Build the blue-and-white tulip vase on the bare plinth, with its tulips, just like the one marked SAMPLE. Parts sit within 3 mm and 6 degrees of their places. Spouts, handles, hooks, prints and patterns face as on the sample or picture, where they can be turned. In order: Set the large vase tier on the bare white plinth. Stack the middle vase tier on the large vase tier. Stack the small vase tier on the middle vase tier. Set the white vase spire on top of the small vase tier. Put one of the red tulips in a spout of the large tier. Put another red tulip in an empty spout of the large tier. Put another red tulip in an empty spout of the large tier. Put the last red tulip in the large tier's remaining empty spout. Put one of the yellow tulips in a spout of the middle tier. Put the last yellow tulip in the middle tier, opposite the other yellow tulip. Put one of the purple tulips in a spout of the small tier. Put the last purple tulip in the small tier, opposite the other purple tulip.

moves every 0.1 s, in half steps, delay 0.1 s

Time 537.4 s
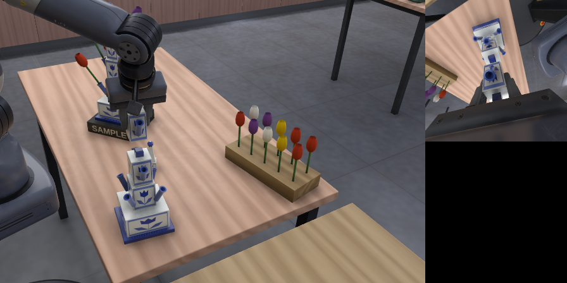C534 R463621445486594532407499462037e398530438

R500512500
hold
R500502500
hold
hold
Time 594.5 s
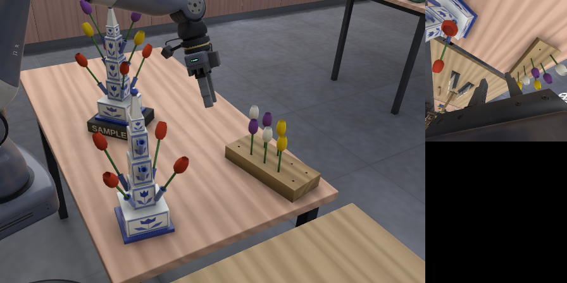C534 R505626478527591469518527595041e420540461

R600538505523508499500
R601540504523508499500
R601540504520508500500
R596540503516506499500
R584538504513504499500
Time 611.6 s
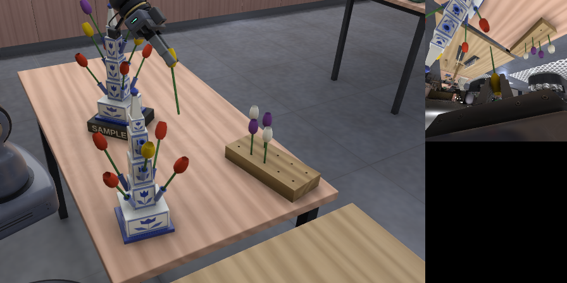C534 R483599476562569462520532592019e385529445

R405528468491498499500
R423538470494500501500
R455544473496500502500
R481542479
R495530486
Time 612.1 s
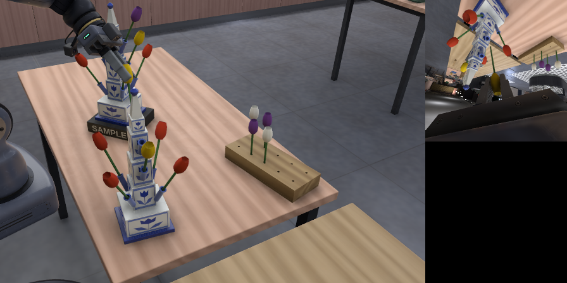C534 R459606467563566458519539590019e375529433

R501518491
R504508495
R501504498
hold
hold
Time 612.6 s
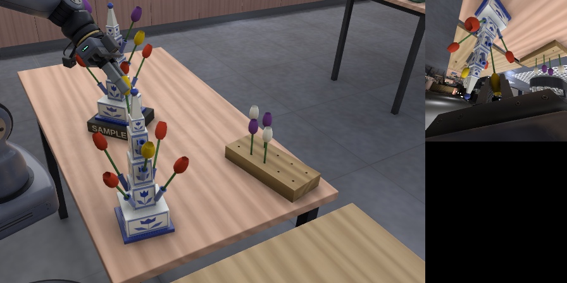C534 R458612464563566458519540590019e375529434

R501500498
hold
R502502497500502500496
R506510492499502502509
R507516487
R505520486
R505526486
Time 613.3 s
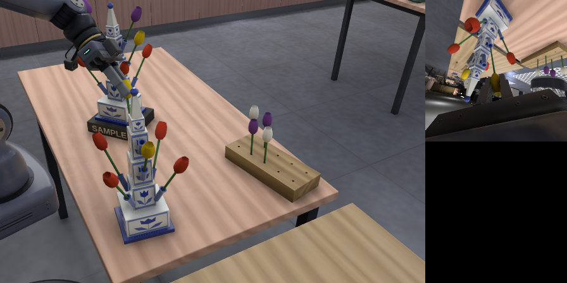C534 R459614463562566457519540589018e376529436

R506534485500500500497
R506532485500500500509
R504524488502500501509
R503514492
R501506496500500500509
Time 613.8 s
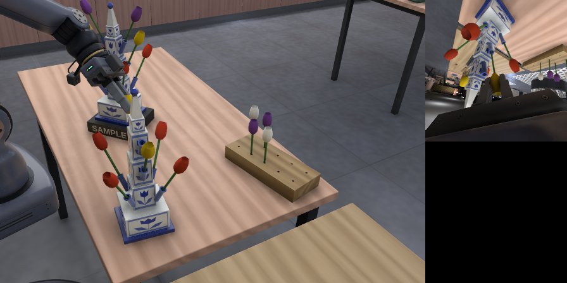C534 R460621460562566457519540590018e378529439

R501502498500500500509
R500500500500500500509
R500498500500500500509
R500498500500500500509
hold
R501500498500500500509
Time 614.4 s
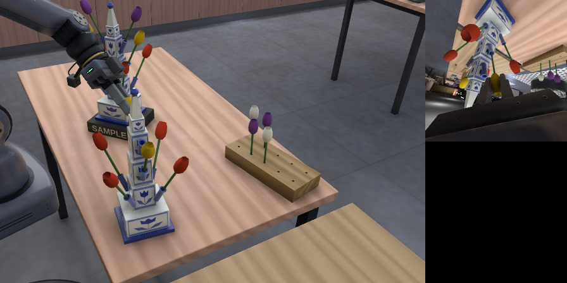C534 R460622459562566457519540590020e379529439

hold
hold
R500500500500500500509
hold
R502502501
hold
R503500500
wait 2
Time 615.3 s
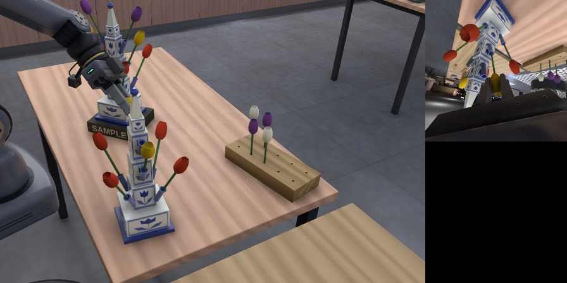C534 R460623459562566457519540590020e379529439

R500500500500500500517
hold
hold
hold
R497496500
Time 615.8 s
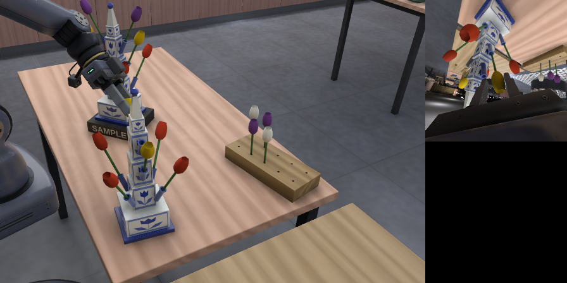C534 R460623459562566457519540590037e379529440

R486482509
R472468522
R467456535502500501500
R478452548503500502504
R514464562506502505500
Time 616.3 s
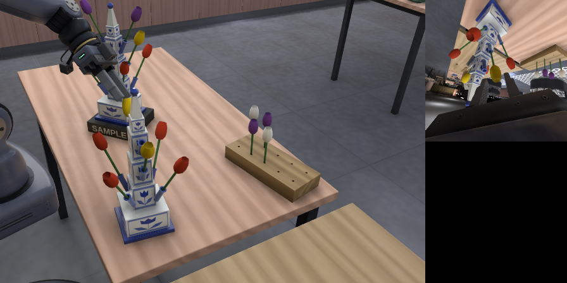C534 R455615465561567458519539590037e376529435

R553482570510504507500
R580504563513504509500
R592524547516504512500
R598536538519504514500
R597540533521506515500
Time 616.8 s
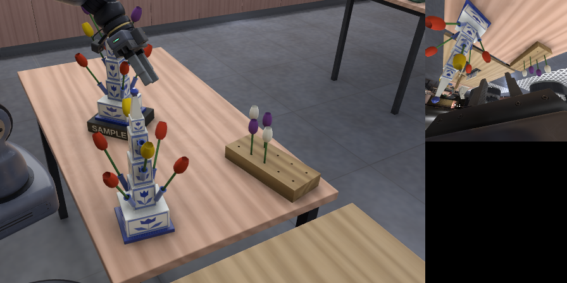C534 R469614480555575463519532593041e387529448

R597544530524508515500
R595546529524508515500
R596544527523506516500
R596544527521506515500
R595546529519506514500
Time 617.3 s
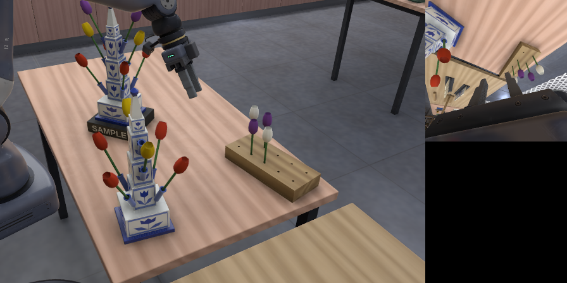C534 R498627490538590478522514596041e410536461

R593546528518506513500
R595546526515506511500
R593546525513504509500
R581544521510502507500
R567540516506502505500
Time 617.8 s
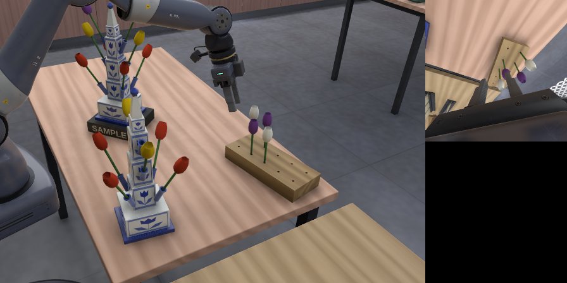C534 R521638498527596489526504596041e435552469

R546532511503502502500
R526522504502502501500
R512510501
R503504500
hold
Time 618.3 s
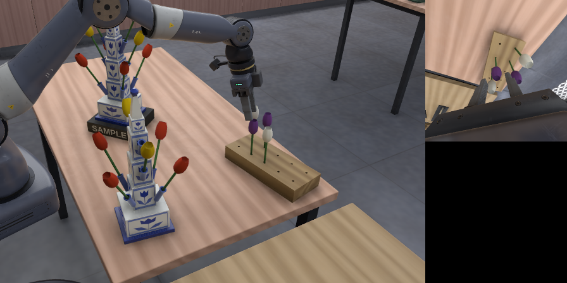C534 R533646501523597491528502596041e446564471

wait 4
R497496498
hold
hold
hold
R502518497504500498500
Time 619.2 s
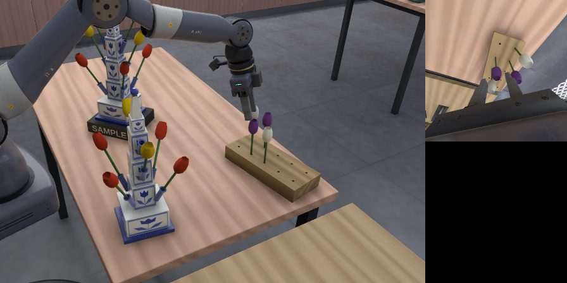C534 R533646501524597491528502596041e446564471

R507538493506500495500
R510546493
R511544495501500498489
R508534499
R504522498
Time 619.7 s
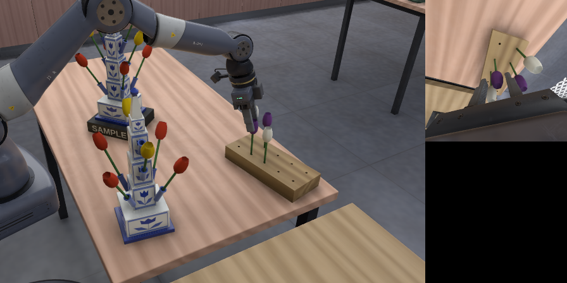C534 R535654500526597494528499596041e449567471

R502508497
R500502497
hold
hold
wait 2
R498498499500500500497
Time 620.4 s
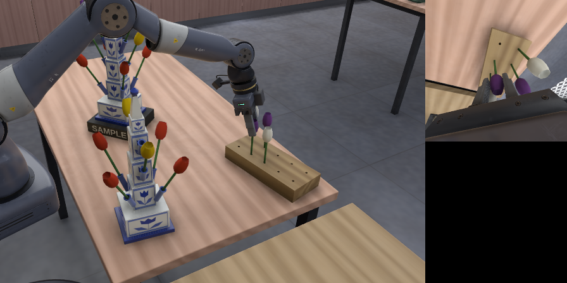C534 R536659500526596494528498596030e450569472

R498498499500500500496
hold
R498498499500500500497
hold
hold
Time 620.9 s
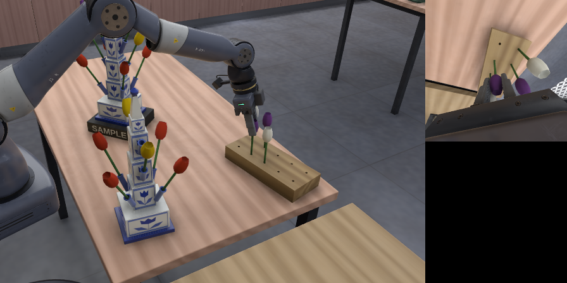C534 R536659500526596494528499596024e450569472

R497486498500500500497
R498462499
R498442496
R496434492
R486434478502500501497
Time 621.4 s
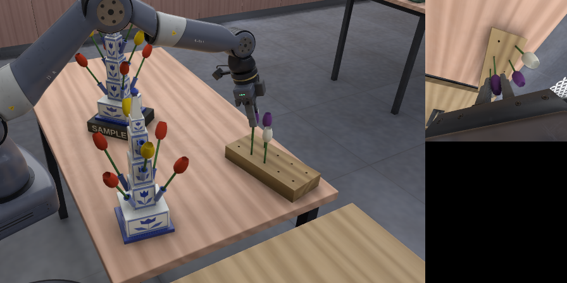C534 R536652499526596494528499596021e448566471

R473434456504498501496
R461434438506498502500
R455436428508498503500
R453438425508498503500
R453440425509498504500
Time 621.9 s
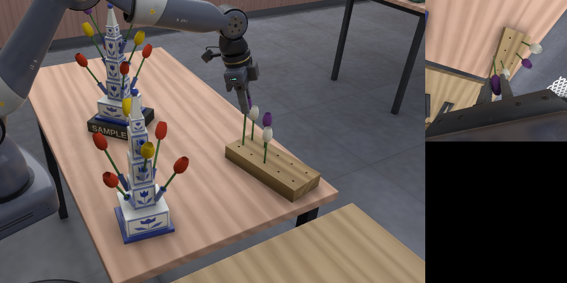C534 R527633485524597500526494596019e438551461

R452438423511496505500
R452438423511496505500
R452440423513496507500
R452440426514496508500
R452440426514496508500
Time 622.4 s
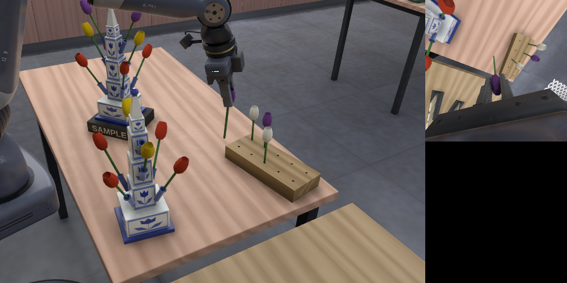C534 R514616464519597512523484596019e423539448

R453438425515496506500
R452440426515496506500
R452440426514496505500
R450442425514496505500
R450444425511496505500
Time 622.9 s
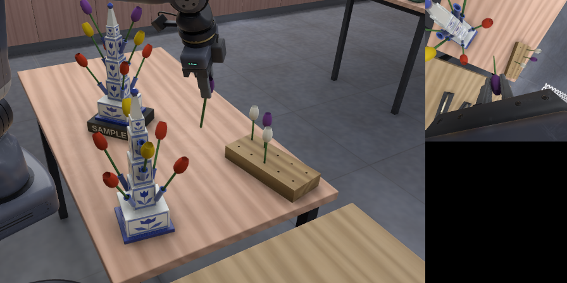C534 R501599444514595526520471594019e411534439

R446450424509496504500
R440456422509496504500
R433472425508498503500
R430494433505498504500
R435514450505498504500
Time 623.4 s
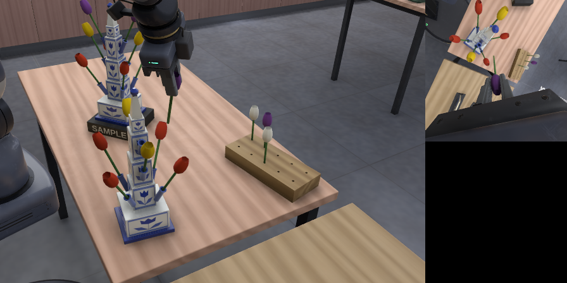C534 R487589425510593535519463591019e402531434

R450530474
R469534492502500501500
R485526504
R494518505
R499510504
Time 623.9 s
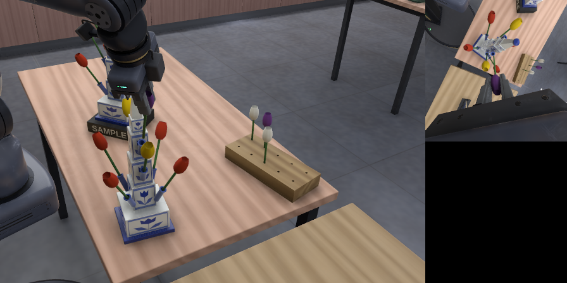C534 R475595418509592538518461590019e396530434

hold
hold
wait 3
R500500503
hold
hold
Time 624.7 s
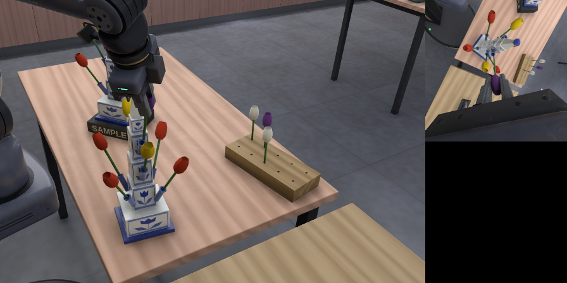C534 R475596419509592538518461590019e396530434

R500500500
hold
R500500500500500500496
R498506503499498502509
R495512506498498503500
R496518509499498504500
R495522511500500503509
R494530515500500500509
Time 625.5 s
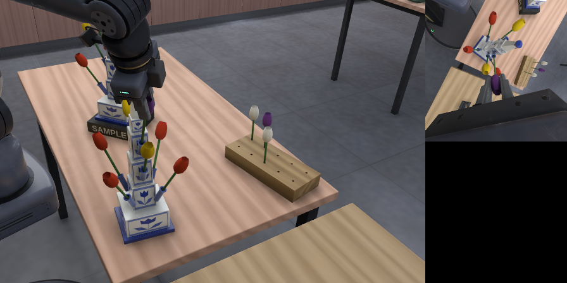C534 R474599420506593537518462591019e396530434

R493532517498500499509
R494528515500500500509
R496520509
R498510506500500500509
hold
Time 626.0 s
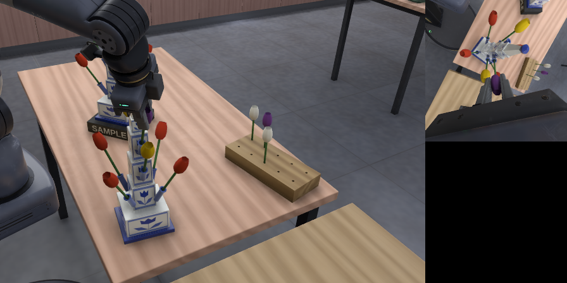C534 R473607424506592538518462591020e395530435

hold
R498498499500500500509
R498500499500500500517
R500500500
hold
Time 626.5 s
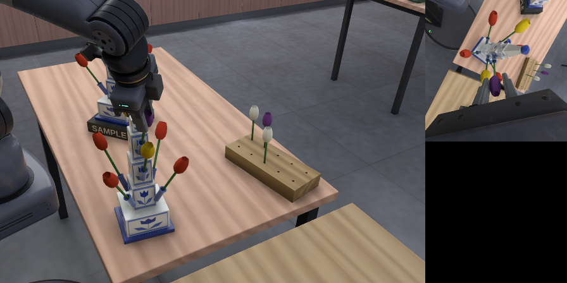C534 R473607424506593537518462591033e395530435

hold
R498496499
R499476492
R497454483
R503440482
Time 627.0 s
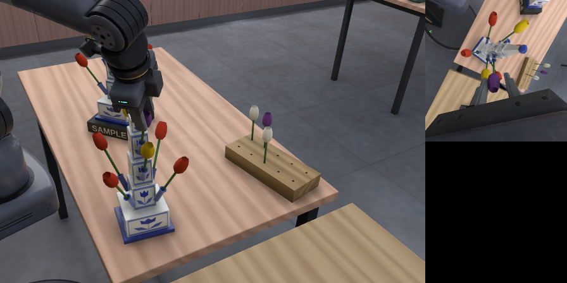C534 R473603423506593537518462591037e395530435

R513436492498500499504
R536444521497498498500
R557460554495498496500
R568488573494498495500
R568512581494498495500
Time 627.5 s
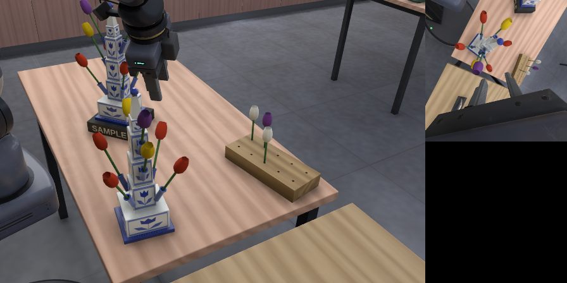C534 R482589428508594534517465592041e397530435

R562528582494498495500
R559540582492498494500
R558546581489496492500
R557550578489496492500
R555552574489496492500
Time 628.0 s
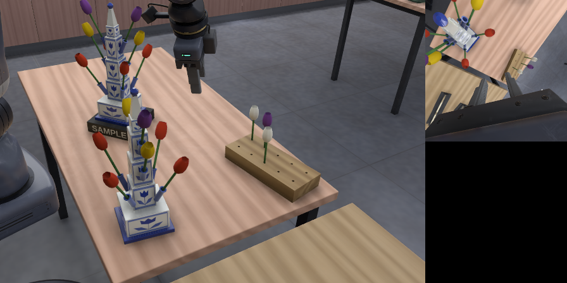C534 R497598448511596527513472595041e407533439

R556554577487496491500
R554554576486496492500
R552556575486496492500
R553556573486496492500
R553556573487496491500
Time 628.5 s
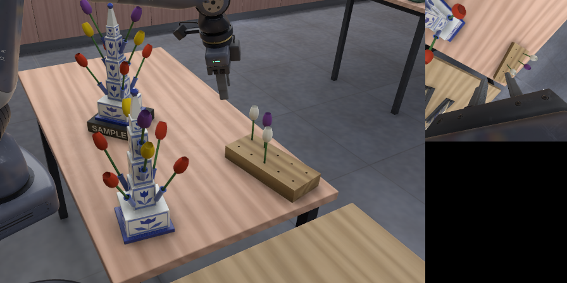C534 R514614471517598514507485599041e421538448

R553554573489496492500
R553554573489496495500
R552554572491498496500
R553556573492498494500
R553556573492498494500
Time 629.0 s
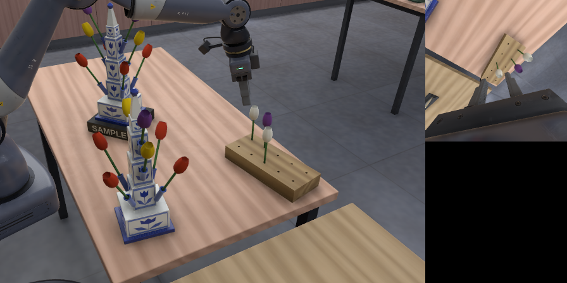C534 R529629491522597503504496600041e437551460

R553556570494498495500
R547552561495498496500
R538546550
R527534531500500497500
R516522516
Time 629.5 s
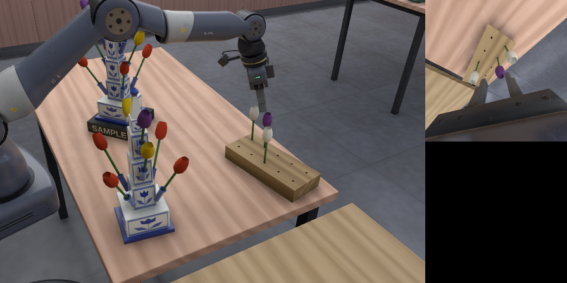C534 R542644508525597499502501600041e451571473

R508512506498498499500
hold
R498500499
hold
hold
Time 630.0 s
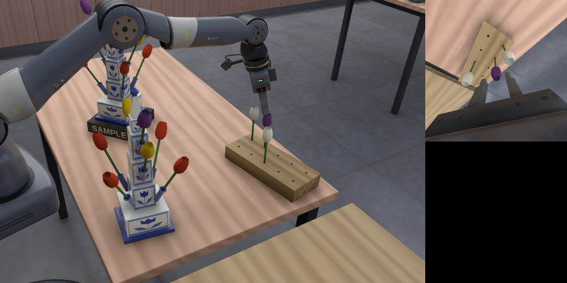C534 R544646510525597498501502600041e454576475

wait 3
R498498496
hold
R497498498
hold
hold
R503518500502502497500
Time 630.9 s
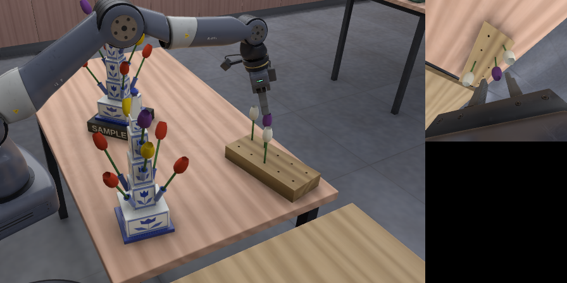C534 R543646509525597498502502600041e453575475

R507536500504502495500
R510546500
R511544498501500498489
R508534499
R506522499
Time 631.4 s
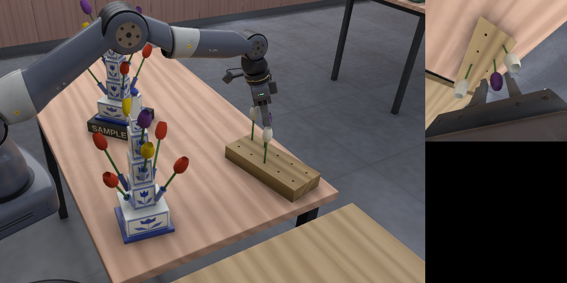C534 R546657510527596499502500600034e455579475

R503508500
hold
R498498499
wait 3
R498498499500500500497
hold
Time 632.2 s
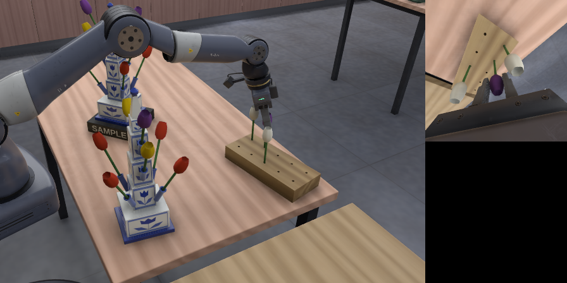C534 R547659510528596499502500600030e456581476

R498498499500500500497
hold
R498486499
R498464499500500500497
R496444499
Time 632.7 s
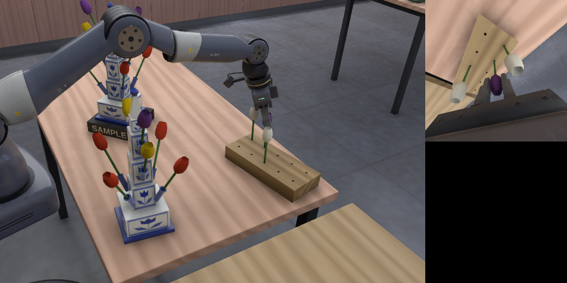C534 R547658510527596499502500600024e456581476

R492436497
R480436490
R457438481498498499497
R435438473494498498496
R423438467492498497500
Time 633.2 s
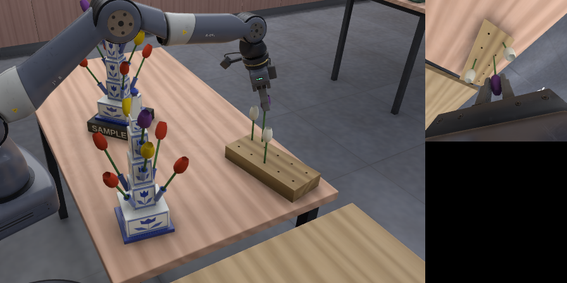C534 R542642508528596499502501600021e450570473

R420440464492498497500
R420438464491498499500
R417438465488498499500
R417442465487496498500
R420442464485496497500
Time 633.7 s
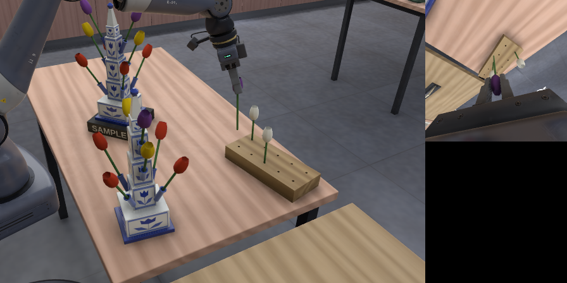C534 R521626498531595492500509600019e430547466

R420440464485496497500
R417438465484496496500
R420438464482496497500
R420436467482496497500
R420438467482496497500
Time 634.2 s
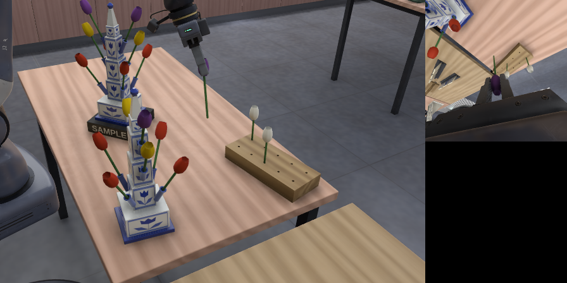C534 R498609489535591479496523597019e408534458

R419438466484496498500
R420438467487496498500
R418442463487498498500
R414452458487498498500
R416470452488498499500
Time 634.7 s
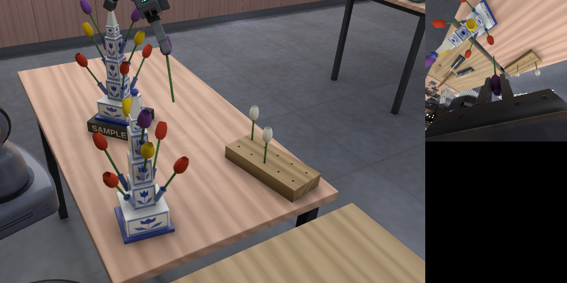C534 R476593479539586469494537593019e388529447

R421492446493500500500
R437510447494500501500
R459524458494500501500
R481526472
R496522482
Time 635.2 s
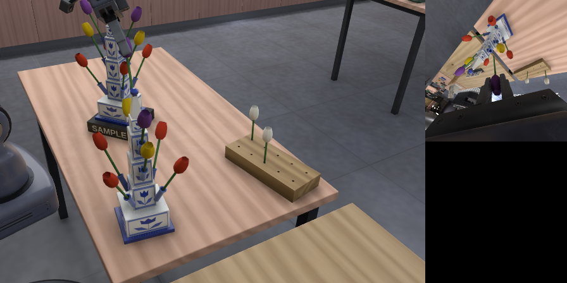C534 R458591467541584463493543590019e372530433

R503516490500500500500
hold
R501502498
hold
hold
hold
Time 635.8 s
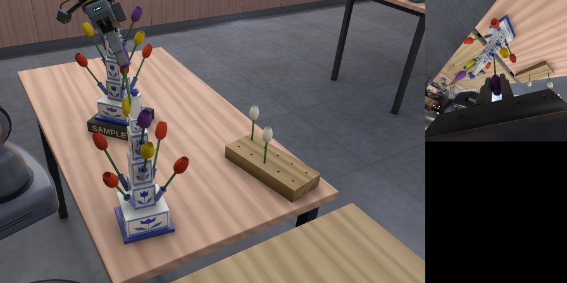C534 R457596464541583462493544590019e370530432

R500500500
hold
R502502501
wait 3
R504506495499500502496
R505514489499500502509
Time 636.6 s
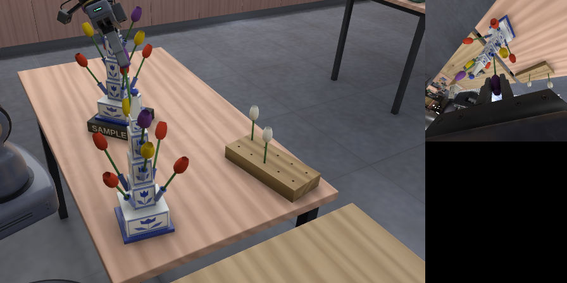C534 R457596464541583462493544589019e371530433

R505520486
R505522486
R506528485
R507534483500500500496
R506528485500500500509
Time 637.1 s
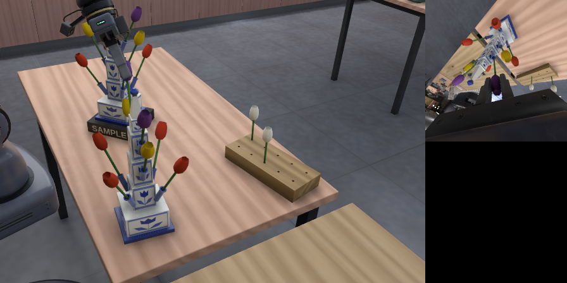C534 R459602461540583462493544589020e371530434

R504518491
R502510494500500500497
R501504498500502500509
R500500500
hold
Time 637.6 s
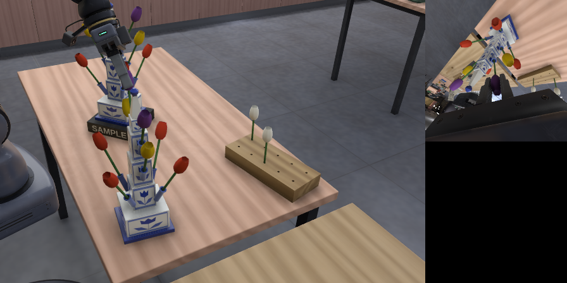C534 R459607458540583462493544589019e372529435

hold
R501498498502500501509
hold
R500500500500500500500
R500500500500500500509
R500500500500500500517
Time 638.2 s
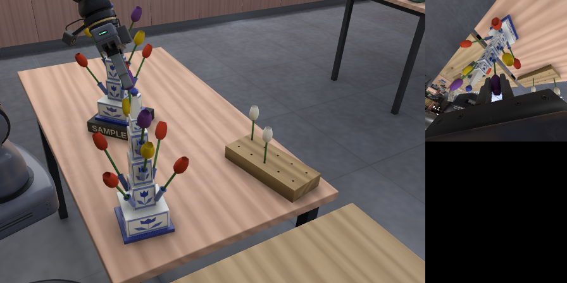C534 R460606458540584462493544590020e372529435

hold
hold
hold
R500498500
R493484507
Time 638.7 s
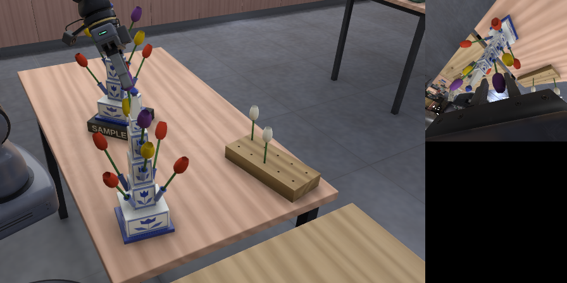C534 R459606458540583462493544590037e372529435

R485468514
R477452525
R472442536
R468452555
R469470571
